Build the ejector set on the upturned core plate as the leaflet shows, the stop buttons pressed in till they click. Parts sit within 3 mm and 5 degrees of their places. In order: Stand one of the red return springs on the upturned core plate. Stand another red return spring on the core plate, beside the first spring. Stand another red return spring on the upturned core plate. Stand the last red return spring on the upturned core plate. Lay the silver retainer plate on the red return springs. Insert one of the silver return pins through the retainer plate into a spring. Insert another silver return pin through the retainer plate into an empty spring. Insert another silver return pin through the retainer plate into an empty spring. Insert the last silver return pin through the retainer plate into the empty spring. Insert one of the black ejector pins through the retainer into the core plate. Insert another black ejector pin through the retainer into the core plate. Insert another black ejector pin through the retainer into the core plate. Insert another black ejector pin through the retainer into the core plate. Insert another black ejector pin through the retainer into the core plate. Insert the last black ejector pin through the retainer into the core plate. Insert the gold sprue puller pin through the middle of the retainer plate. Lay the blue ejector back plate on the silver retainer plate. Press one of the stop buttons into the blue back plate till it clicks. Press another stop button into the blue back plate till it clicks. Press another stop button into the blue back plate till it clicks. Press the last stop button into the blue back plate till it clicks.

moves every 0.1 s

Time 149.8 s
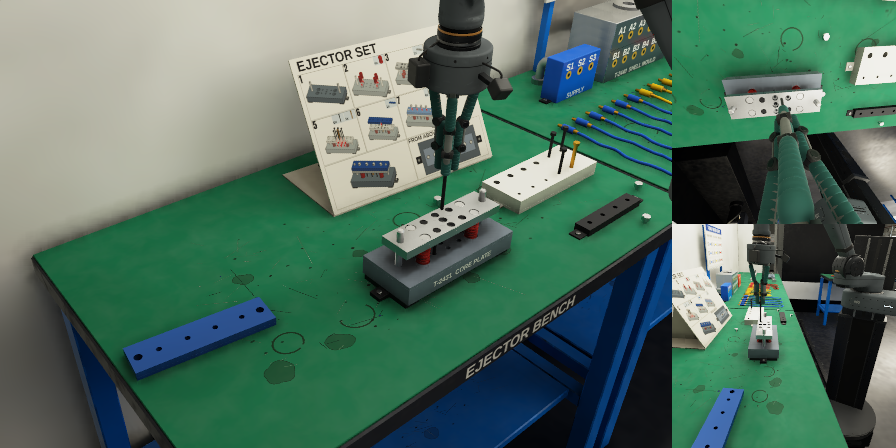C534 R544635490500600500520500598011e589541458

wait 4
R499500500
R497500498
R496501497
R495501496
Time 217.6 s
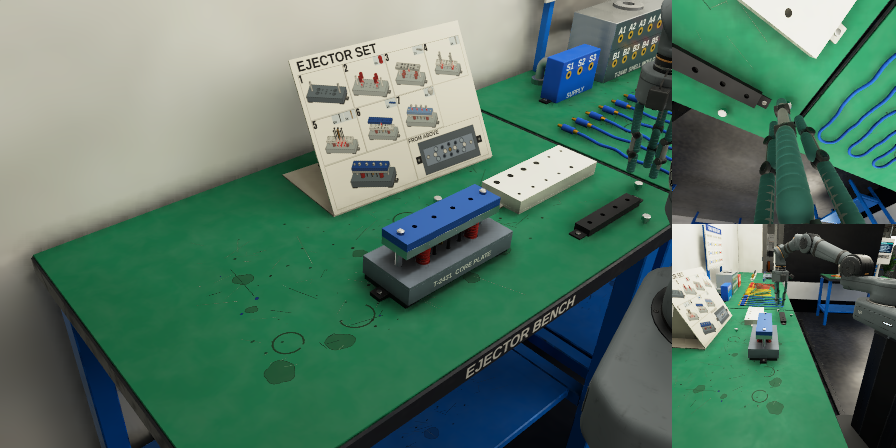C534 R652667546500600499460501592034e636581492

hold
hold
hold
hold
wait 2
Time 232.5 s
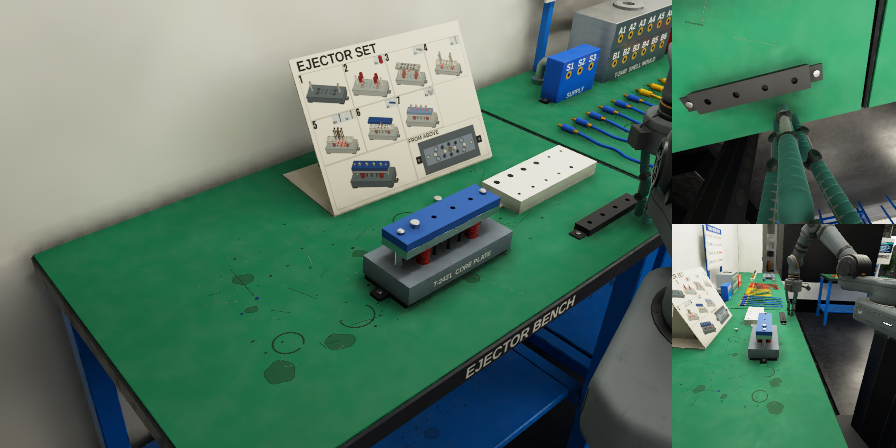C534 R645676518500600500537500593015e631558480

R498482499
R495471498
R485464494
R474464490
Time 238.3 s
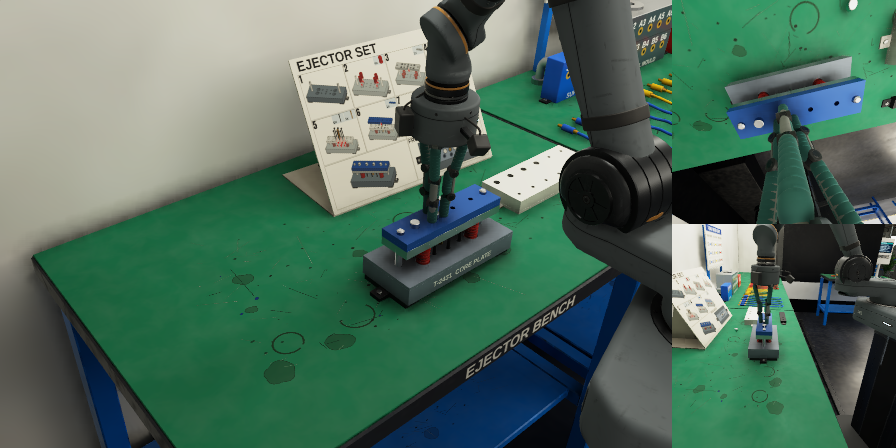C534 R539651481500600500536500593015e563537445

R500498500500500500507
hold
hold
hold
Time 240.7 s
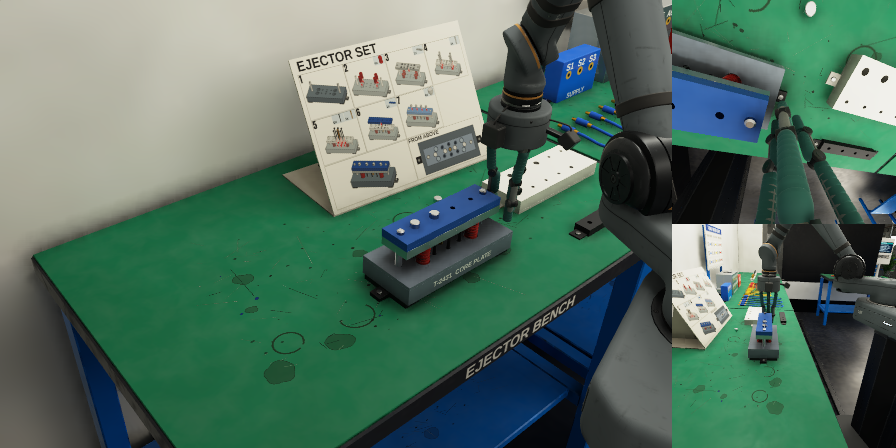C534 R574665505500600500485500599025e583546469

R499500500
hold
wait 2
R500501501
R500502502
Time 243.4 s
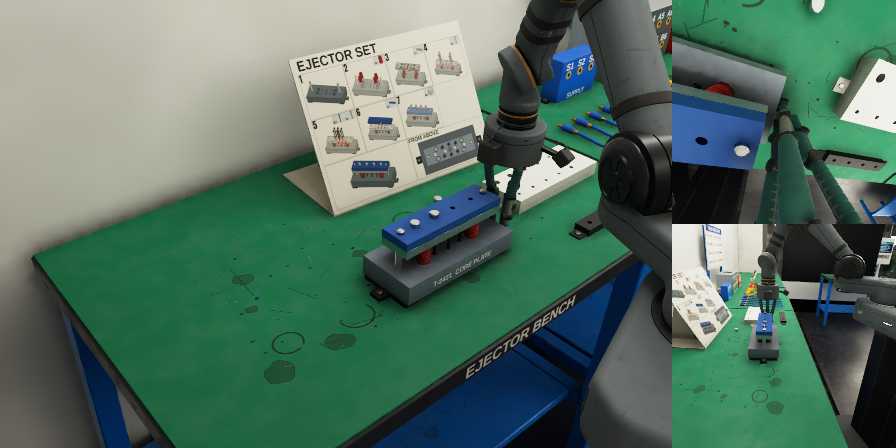C534 R573674506500600500486500599015e582551474

hold
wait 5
R500498501
R500494501
R500484500
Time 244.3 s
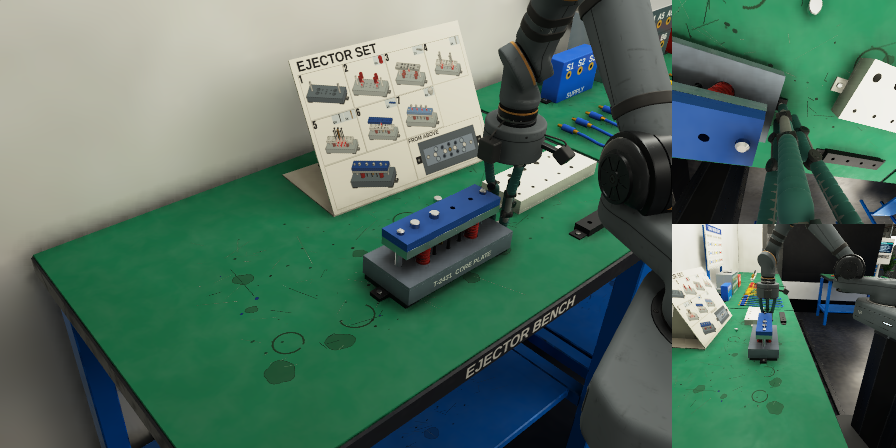C534 R573672506500600500486500599015e582550474

R500473499
R500463499
R498456499500501499500
R493455495499504499500
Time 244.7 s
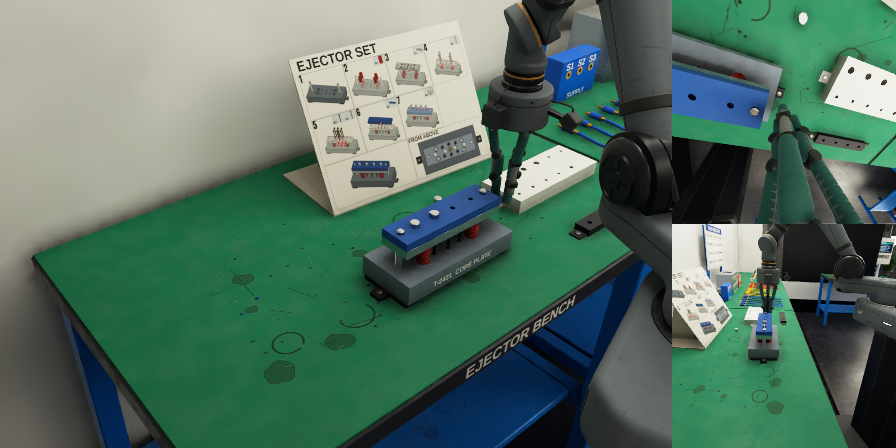C534 R573655505500600501487499599015e584542464

R486459491499508500500
R478469486500512500500
R473480482500515499500
R471491480499517499500
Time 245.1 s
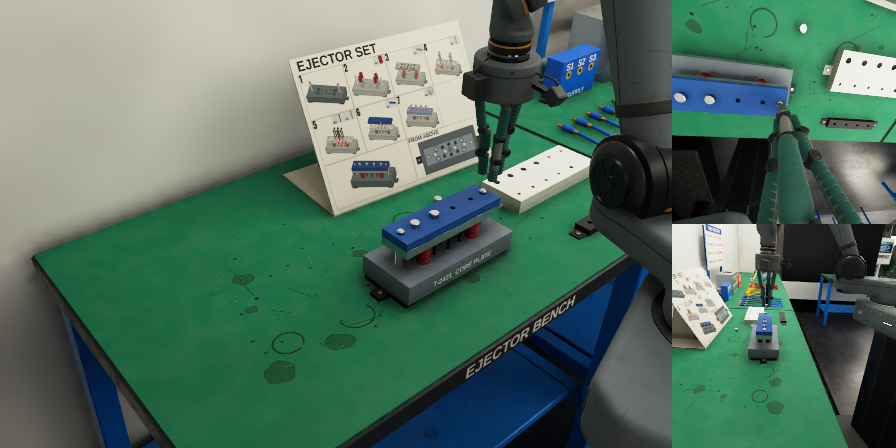C534 R563642499500600501506499600015e581537453

R471498480499517500500
R471502481500517501500
R472504482500516501500
R477508484500512500500
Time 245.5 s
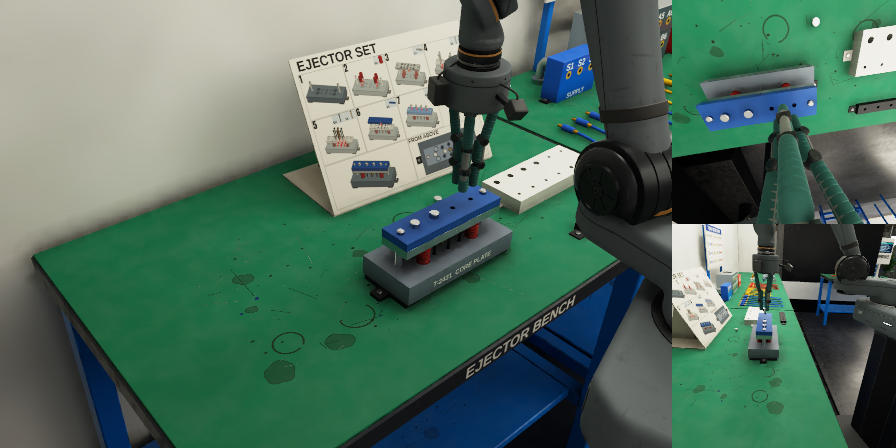C534 R550644491500600500530500595015e573536448

R484511489500508500500
R492509495500505501500
R497505499
R499502500
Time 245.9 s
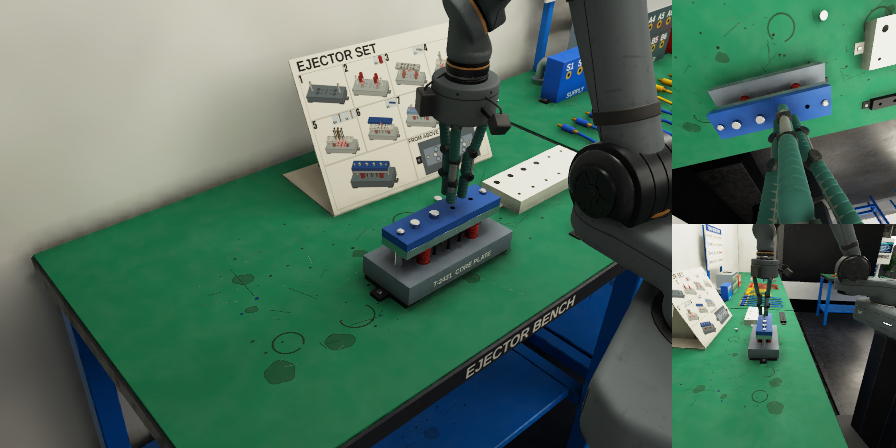C534 R547647489500600500536500593015e569537448

hold
hold
hold
R501500500
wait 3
R501500499
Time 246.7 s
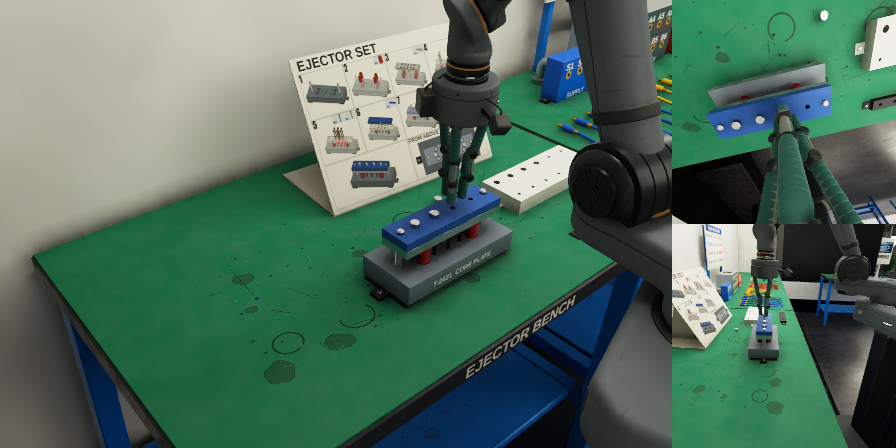C534 R547647489500600500536500593015e569537448

R501501498
R501503498
R501503499
R500503500
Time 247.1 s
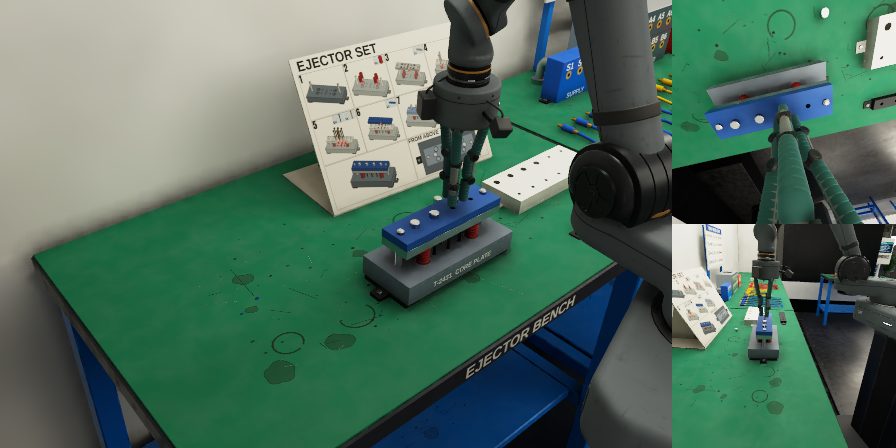C534 R548648488500600500536500593015e570537448

R500503500
R500503499
R500503499
R500502500
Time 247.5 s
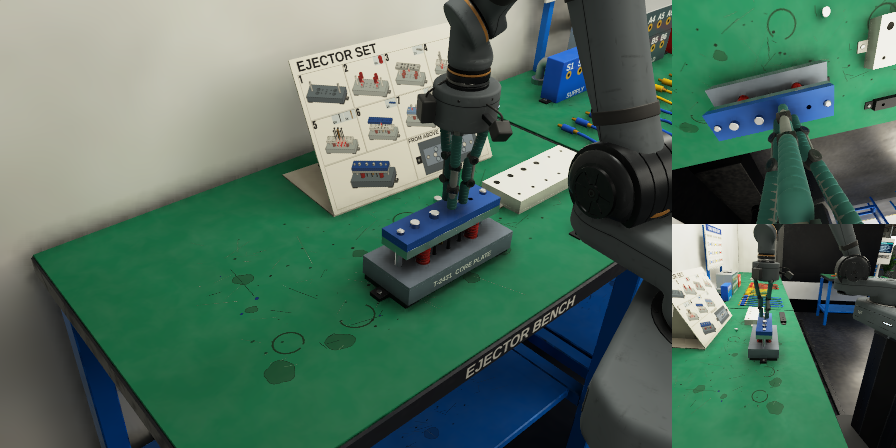C534 R548650488500600500536500593015e569537448

hold
hold
R500502500
R500505500
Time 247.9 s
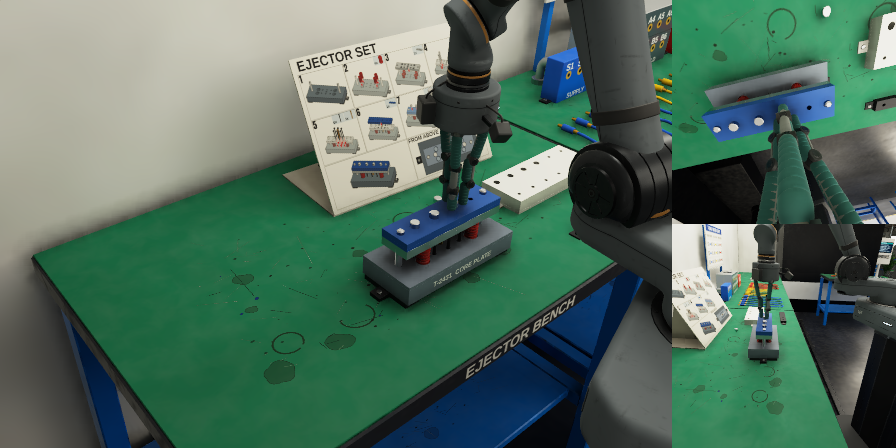C534 R548650488500600500536500593015e569537449

R500506500
R500506500
hold
hold
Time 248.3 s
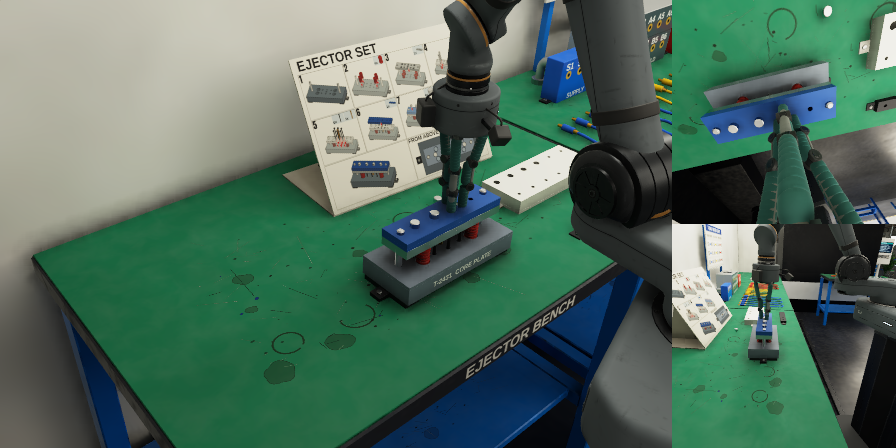C534 R548651488500600501536500593015e569538449

R500503500
R500501500
R500499500
R501498500
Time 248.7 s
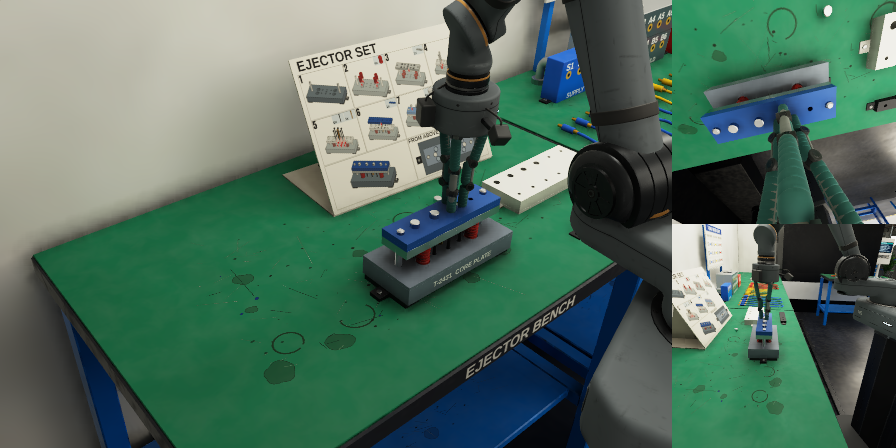C534 R548651488500600500536500593015e569538449

R501497500
hold
hold
R500498500500500500510
R500498500500500500507
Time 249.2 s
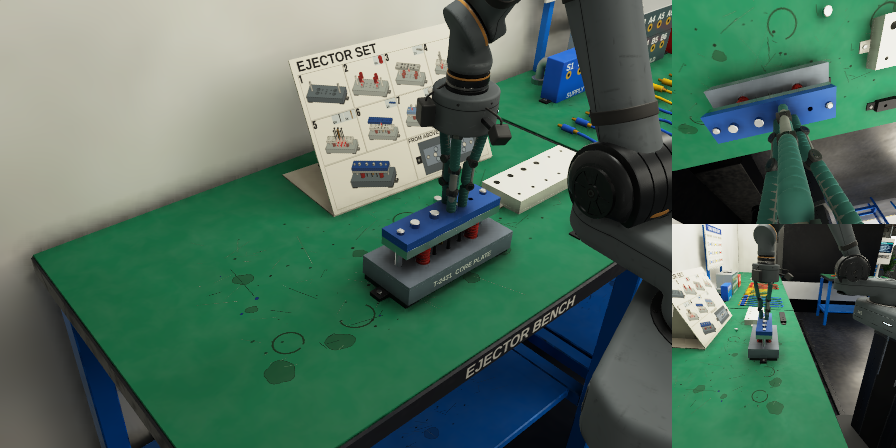C534 R548651488500600500536500593017e569538449

hold
R500501500
hold
hold
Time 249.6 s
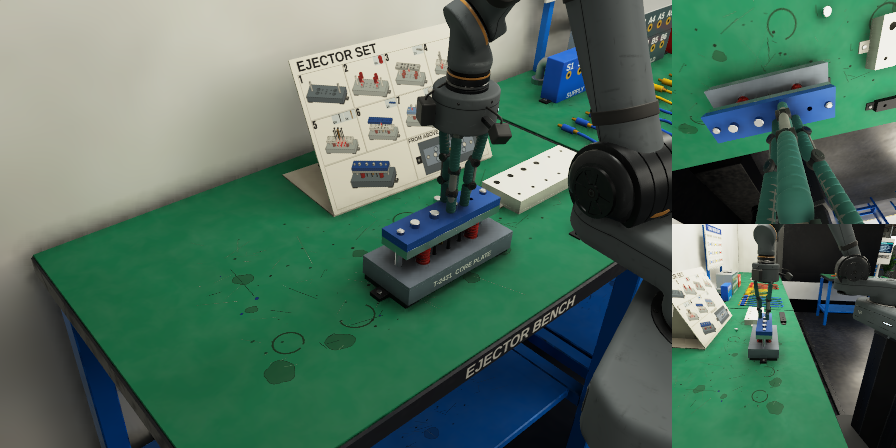C534 R548651488500600500536500593022e569538449

hold
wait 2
R500498500
R500495501
R500490505
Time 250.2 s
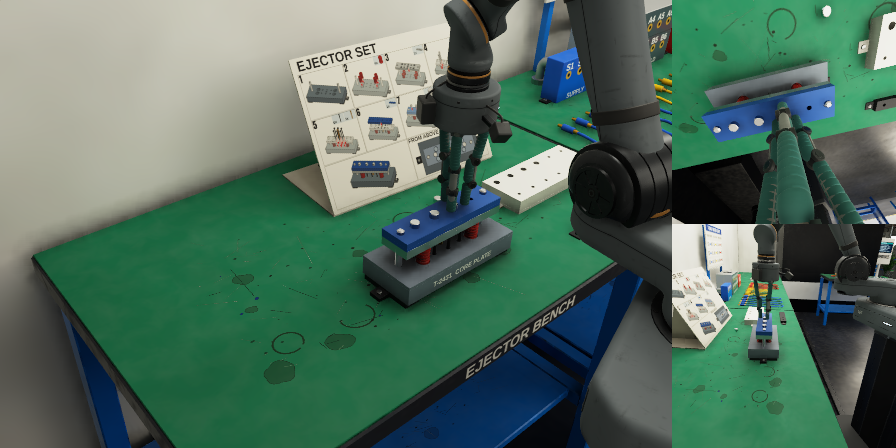C534 R548650488500600500536500593022e569537449

R500487511500500499512
R501492524
R501500537
R502508546
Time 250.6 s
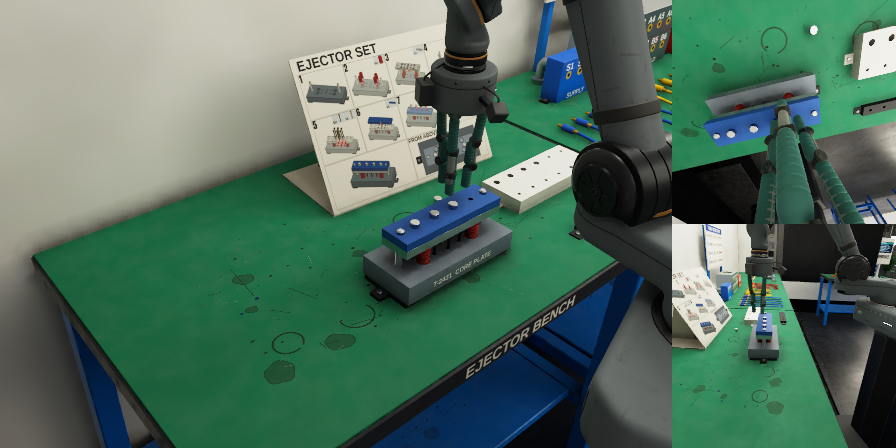C534 R548646495501600500536500593030e569540454

R502512549
R501515549
R501518549
R501524545
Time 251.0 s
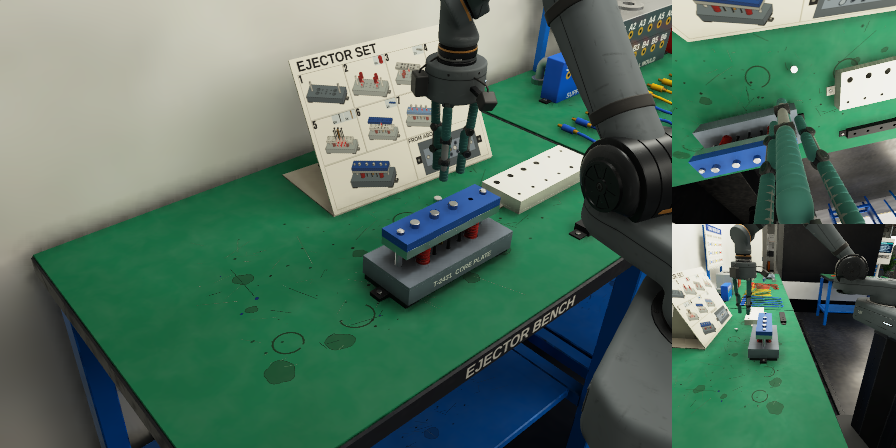C534 R549652519501600499536501593034e568552471

R501529539
R500530527
R499528515
R499519507
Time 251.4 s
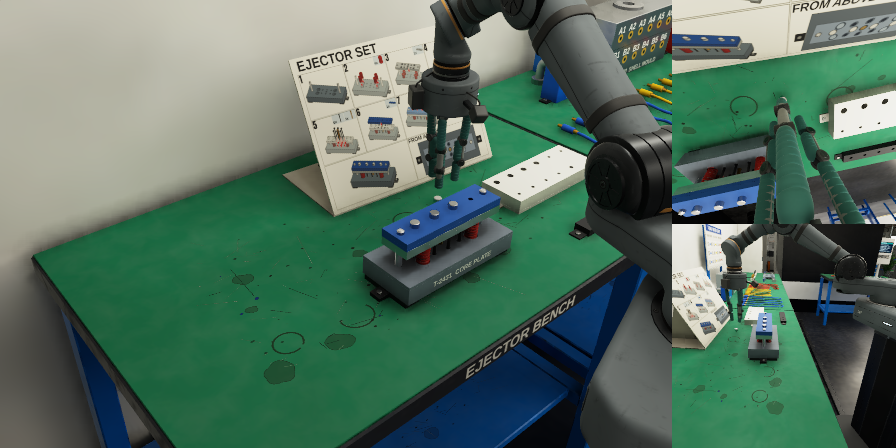C534 R549665531501600499536501593034e568566482

R499509502
R500503500
hold
hold
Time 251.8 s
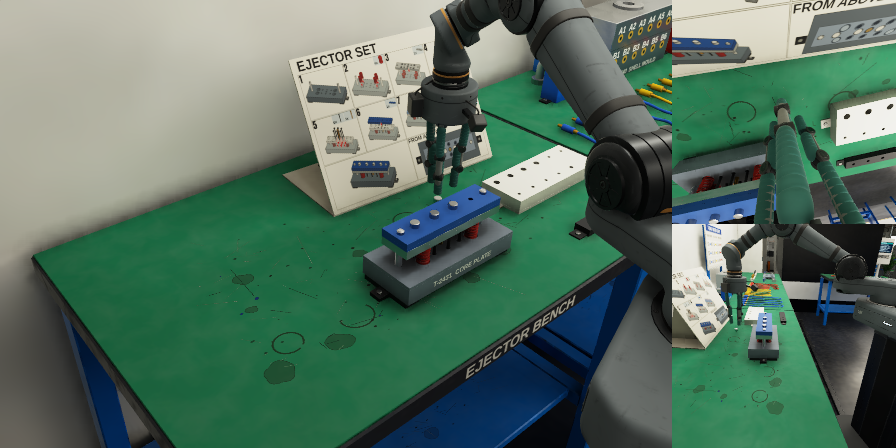C534 R550668532500600500536500593034e568567483

hold
hold
R499501500
R499503501
R499509501
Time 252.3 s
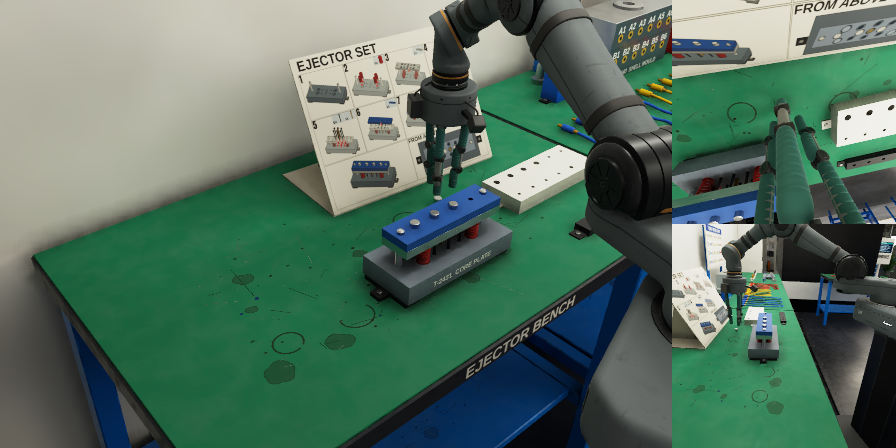C534 R549668532500600500536500593034e567568483

R499514501
R499516501
R500514501500500500496
R500509500
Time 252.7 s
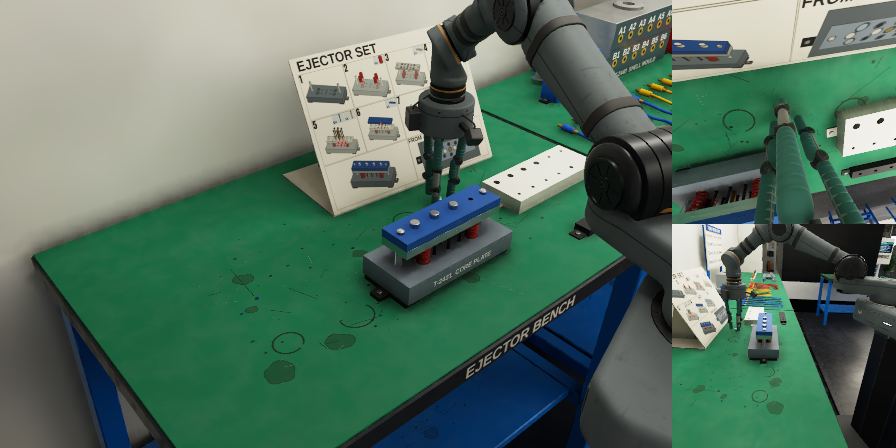C534 R549675532501600500536500593031e567572485

R500504500500500501475
R500502500
hold
R500501500
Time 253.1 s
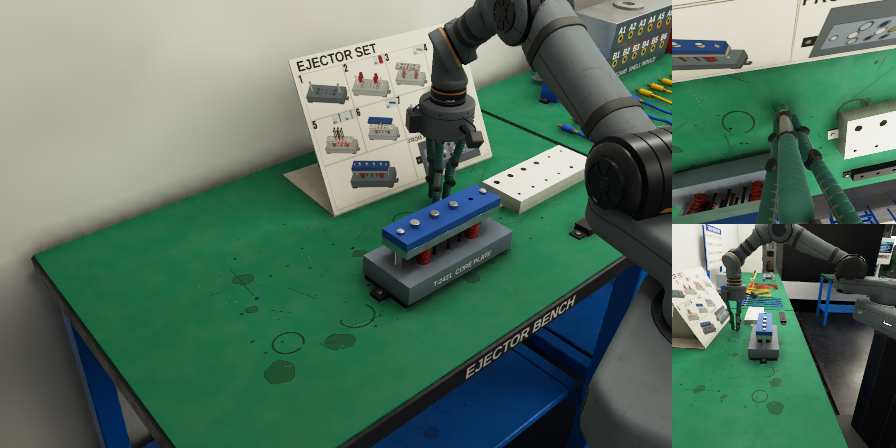C534 R549676533500600500536500593015e567572485

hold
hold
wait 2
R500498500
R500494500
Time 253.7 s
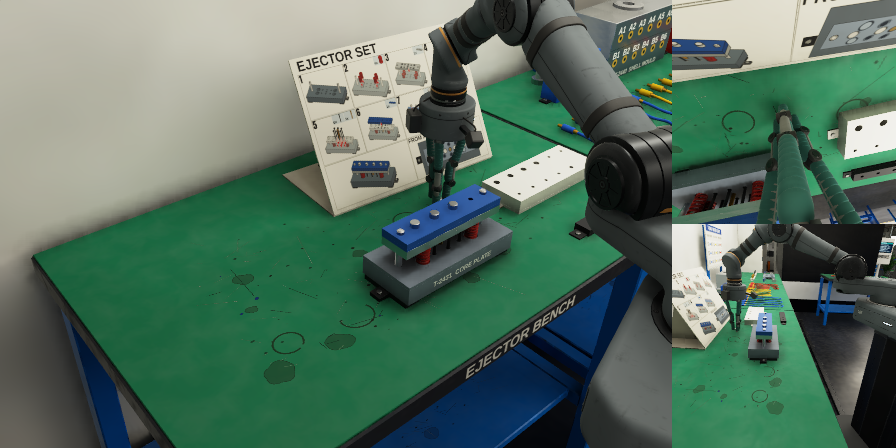C534 R549675532500600500536500593015e567572485

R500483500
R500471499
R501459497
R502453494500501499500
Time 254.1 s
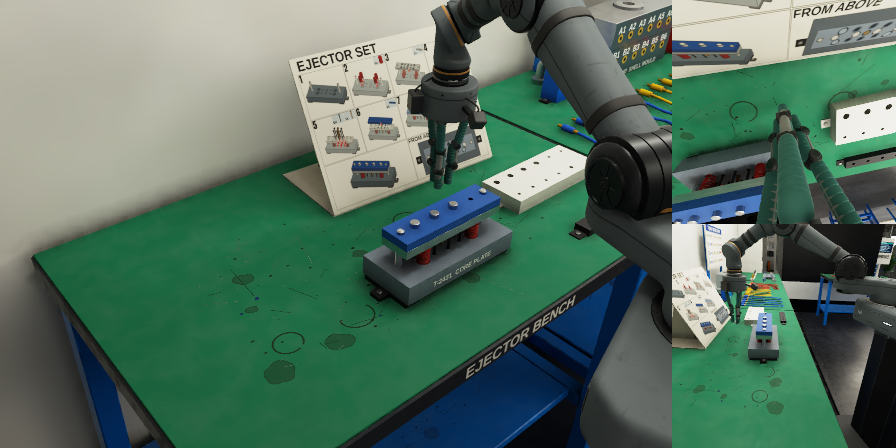C534 R549664532499600500536500593016e568565482

R503453485
R505457475
R507465464
R509473456
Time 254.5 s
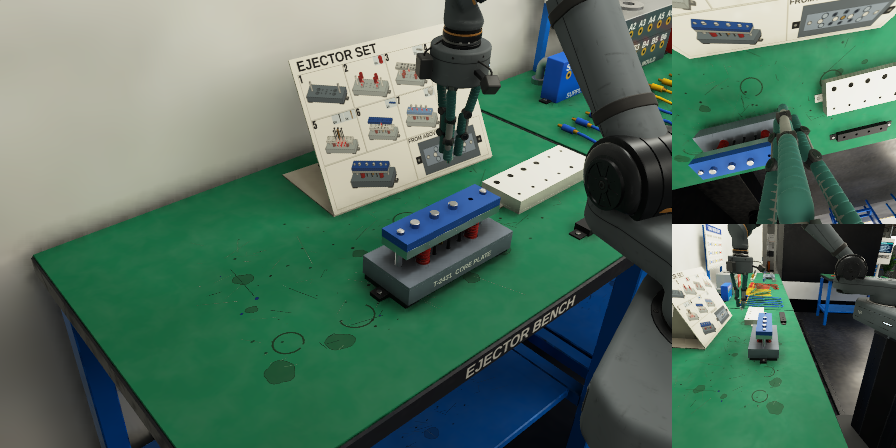C534 R551645522500600501537499593015e571550470

R510481452
R510488451
R509497455
R508506463
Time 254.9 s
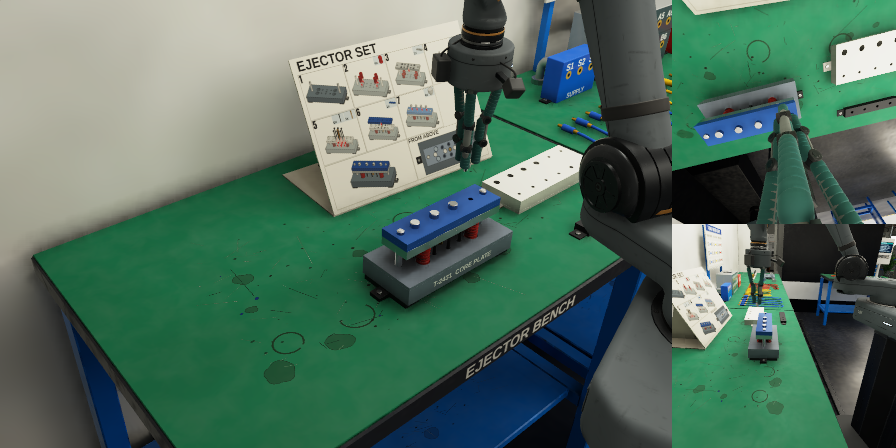C534 R554639504500600502537499593015e575538453

R505515476
R502520488
R501516496
R501509499
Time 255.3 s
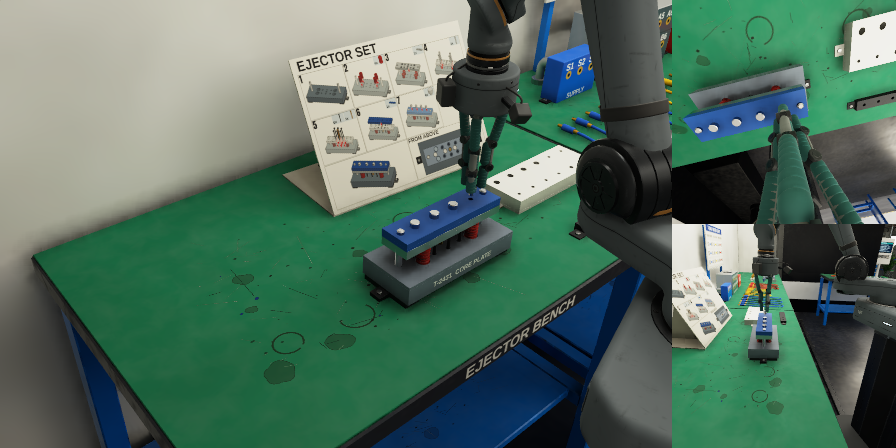C534 R556646495501600500537500593015e574537451

R500503500
R500501500
hold
R500500500
hold
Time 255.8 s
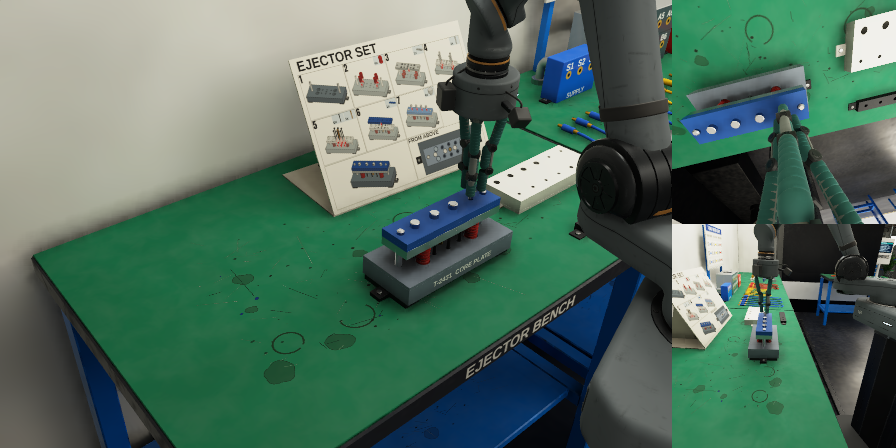C534 R556647495500600500537500593015e574537452

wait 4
R499500500
hold
R500501500
R500502500
R500503500
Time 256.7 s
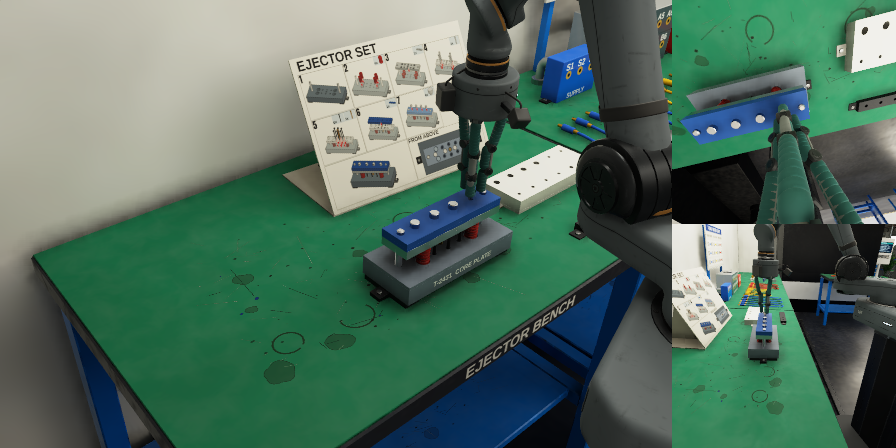C534 R556648495500600500537500593015e574538452

R500503500
R500504500
hold
R500500501
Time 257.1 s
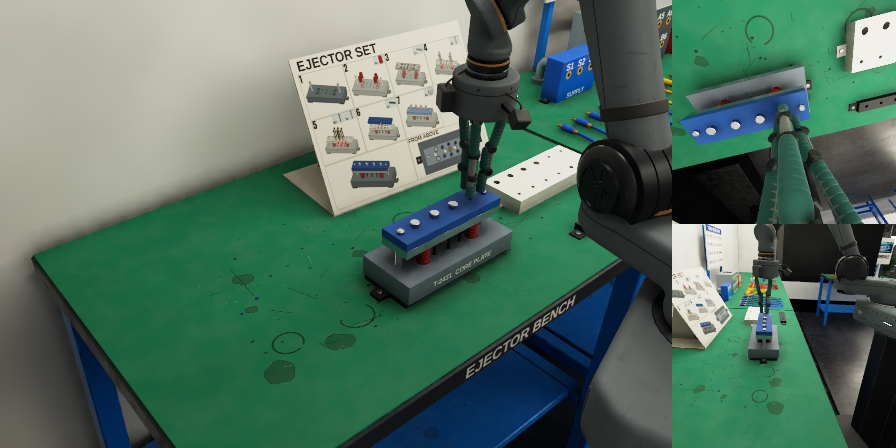C534 R556648495500600500537500593015e574538452

hold
R500500500
R500500499
hold
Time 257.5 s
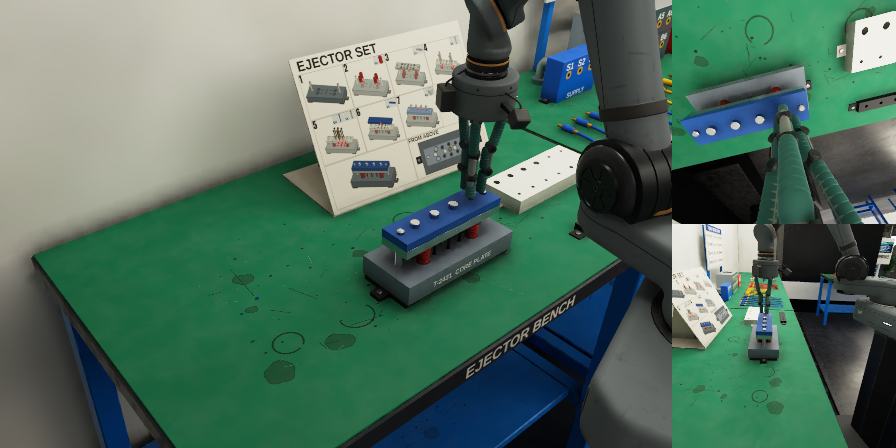C534 R556648495500600500537500593015e574538452

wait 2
R500501500
R500502500
hold
R500502499
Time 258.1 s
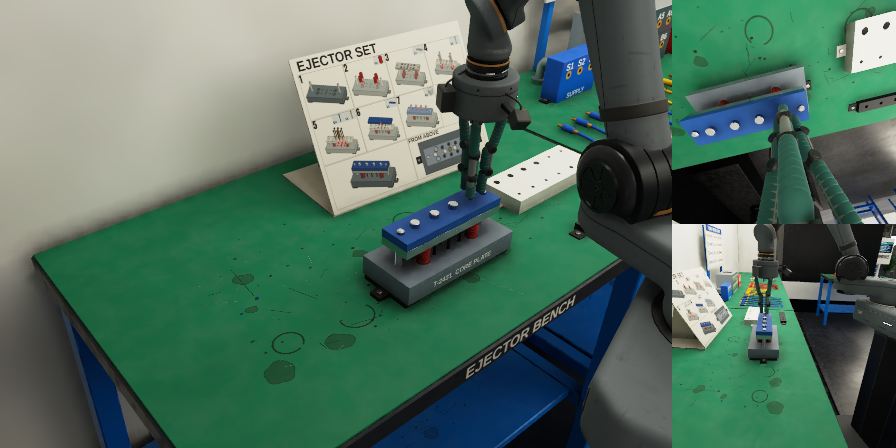C534 R556648495500600500537500593015e574538452

R499502499
hold
R500501500
R500502500
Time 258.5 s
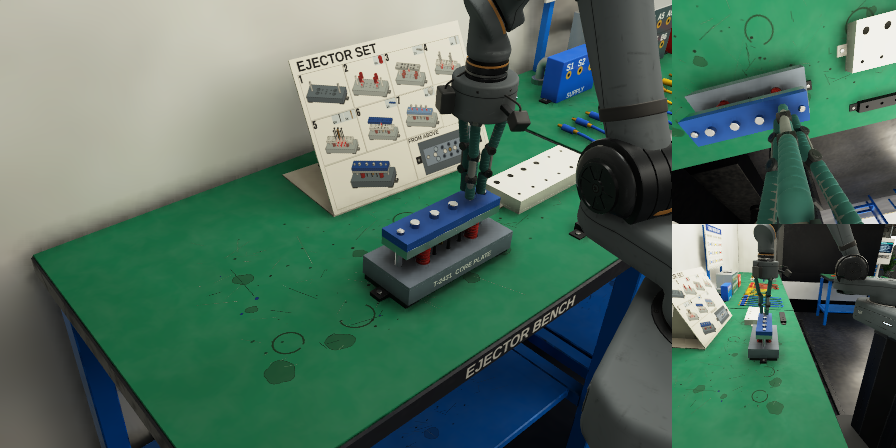C534 R556649495501600500537500593015e574538453

R500502500
R500502500
R500502500
R500502500
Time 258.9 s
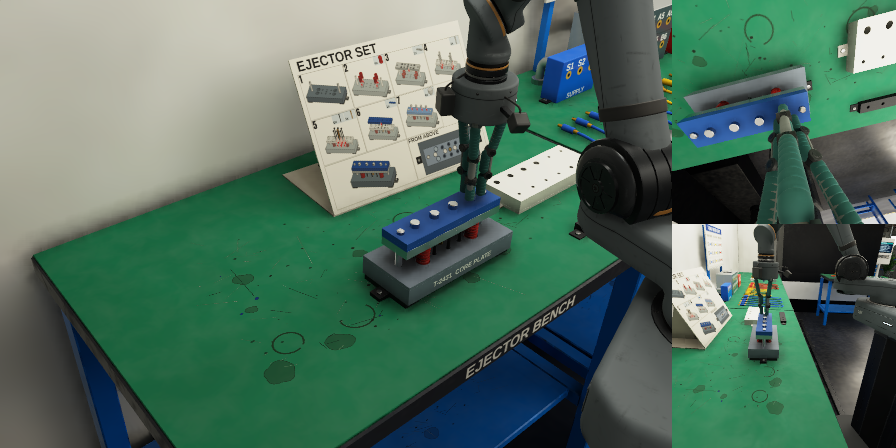C534 R556650495500600500537500593015e574538453

hold
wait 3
R500502499
hold
R499502500
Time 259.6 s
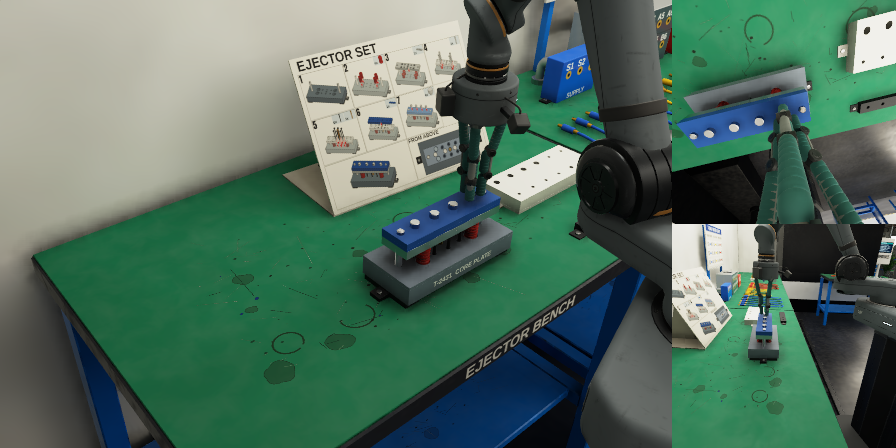C534 R556650495500600501537499593015e574538453

R499502501
R500502501
hold
R501502501
hold
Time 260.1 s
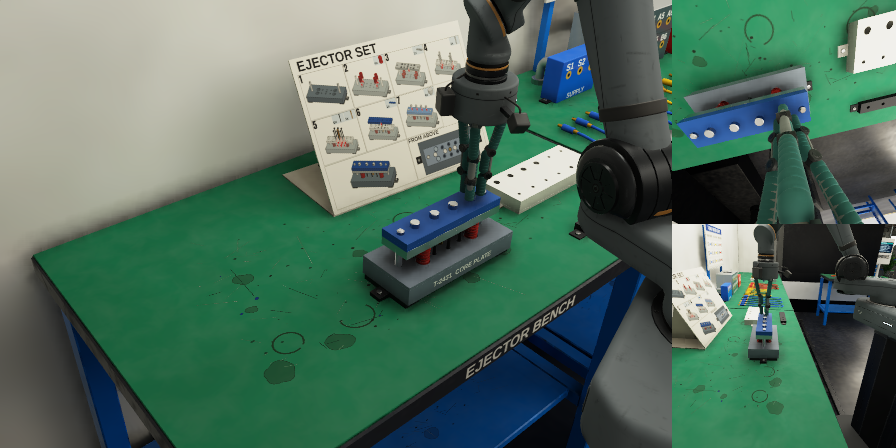C534 R556650495500600500537500593015e573538453

R502502500
hold
R502502499
R501502498
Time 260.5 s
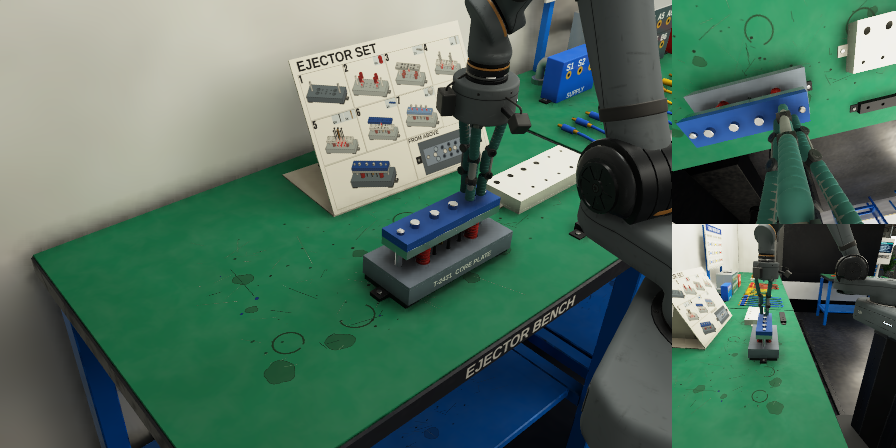C534 R556650495500600501537499593015e574538453

hold
R500502498
R499502498
hold
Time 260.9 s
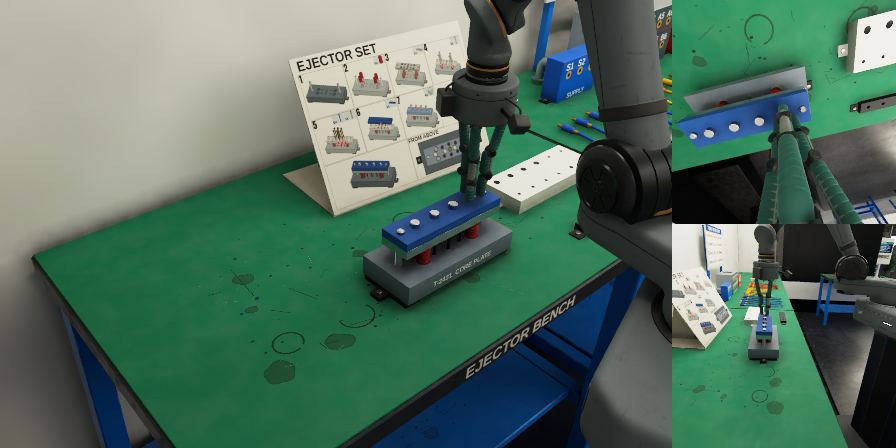C534 R556650495500600501537499593015e574538453

R498502499
R498503500
R497502500
R497502501
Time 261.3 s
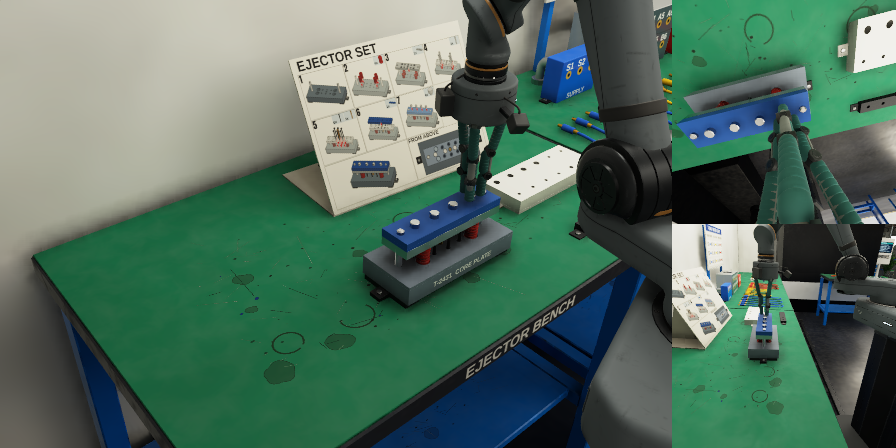C534 R556650495501600500537500593015e573538453

R498502502
R498502502
R498502503
R498502504
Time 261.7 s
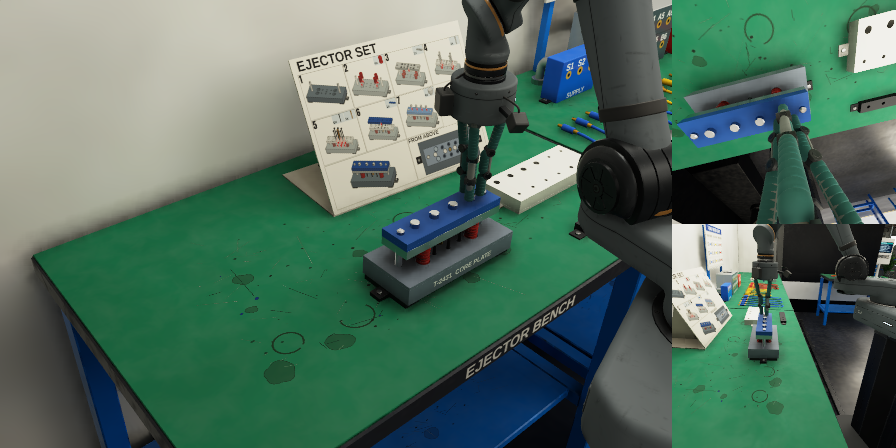C534 R556650495501600499537500593015e573539454

R499502504
R501502504
hold
R502502503
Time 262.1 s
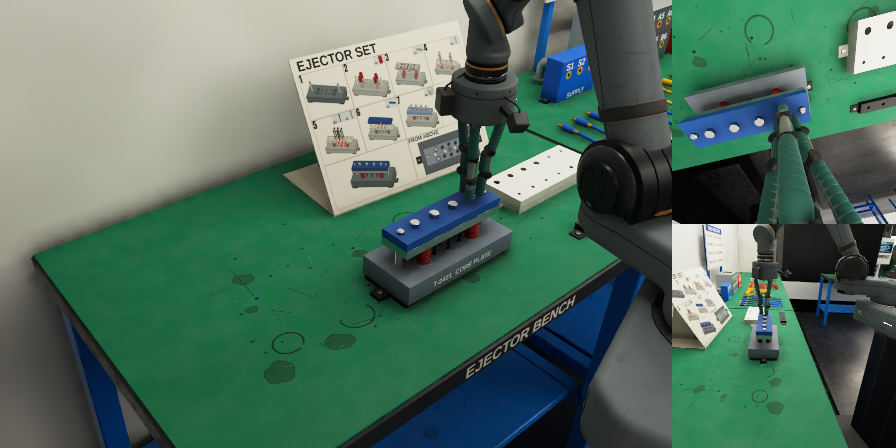C534 R556650495500600500537500593015e573539454

R503502503
R504502502
hold
R505502501
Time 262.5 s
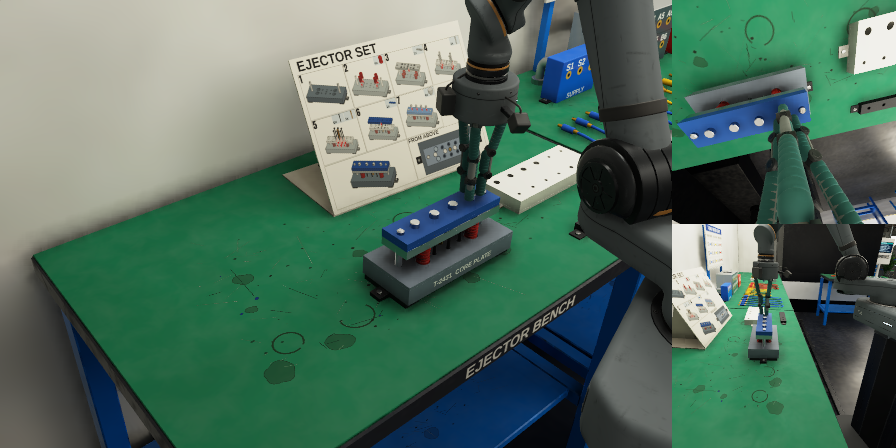C534 R556650495500600500537500593015e574538454

R506502500
R506502499
R504502498
hold
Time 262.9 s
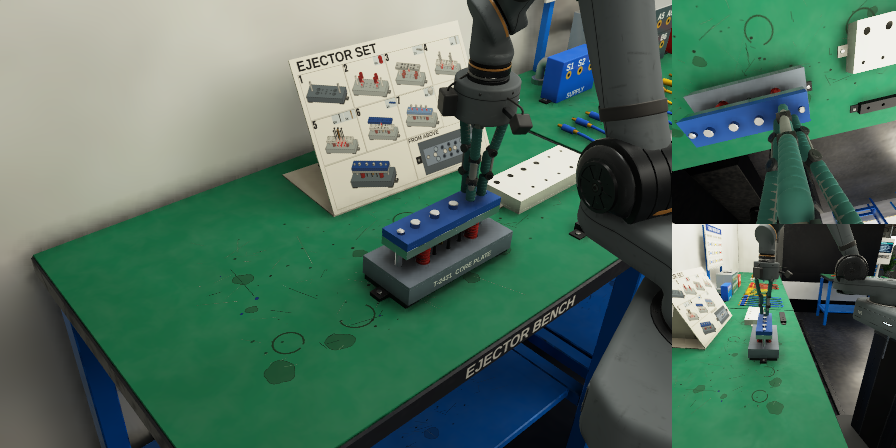C534 R557650495500600501537499593015e574538453

R503502498
R502502498
R501502498
R500503499
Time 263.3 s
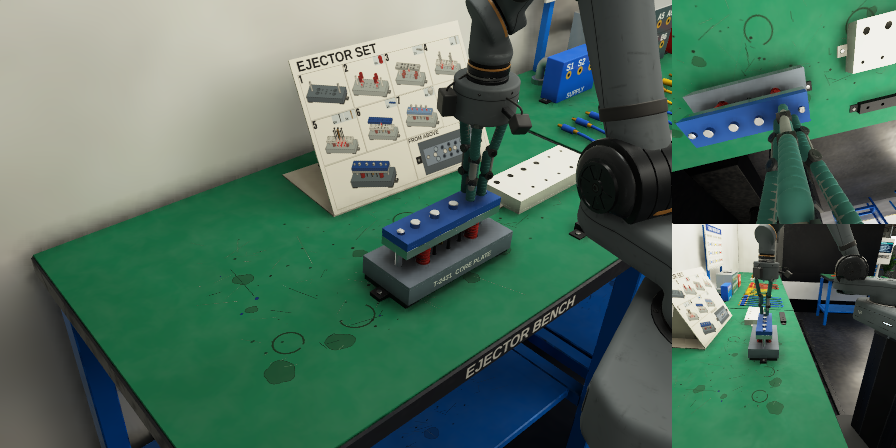C534 R556650495500600501537499593015e574538453

R499502500
hold
hold
R499503499
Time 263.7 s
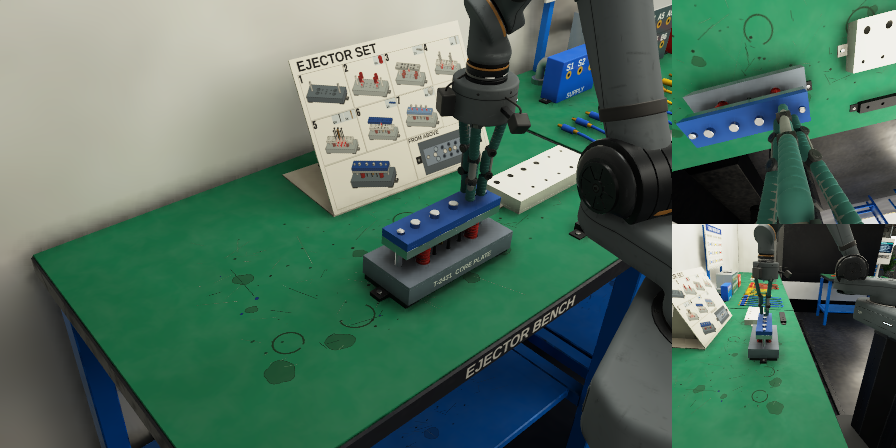C534 R556650495501600500537500593015e574538453

hold
R498502499
R497502499
R497502500
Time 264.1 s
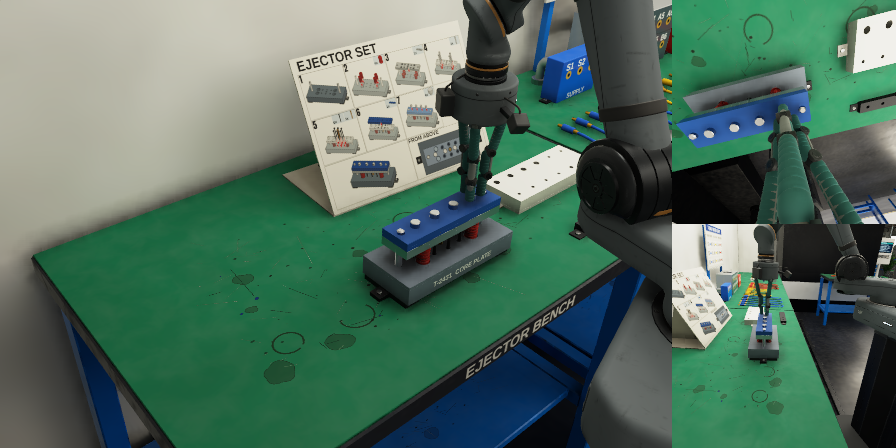C534 R556650495501600500537499593015e573538453

R496502500
R495502500
R494502501
R494502501
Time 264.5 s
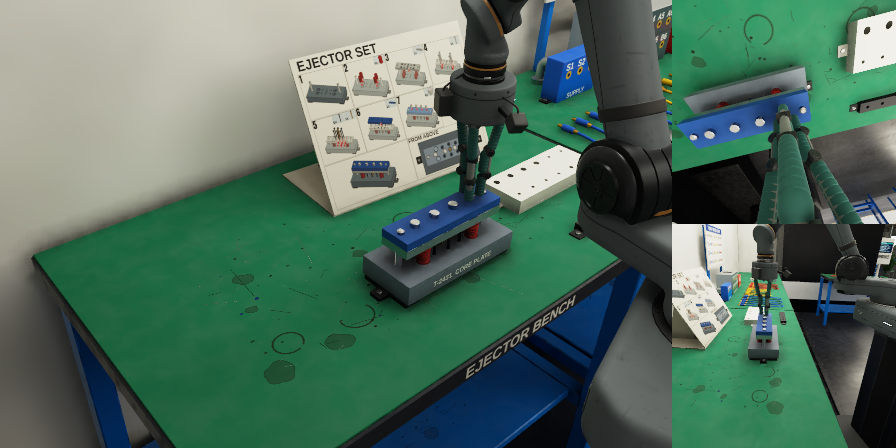C534 R556650495501600500537499593015e573539453

R494502502
R499500500500500500500
hold
hold
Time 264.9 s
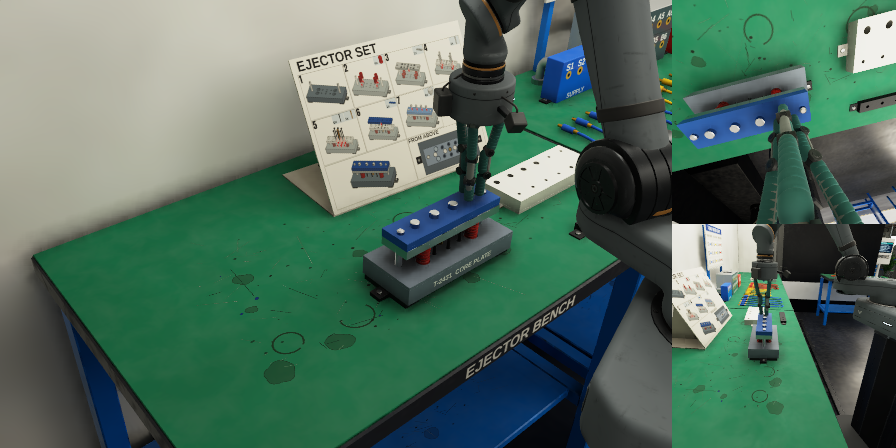C534 R556650495502600500537500593015e573539453

hold
hold
R499501500500500501500
R499502500
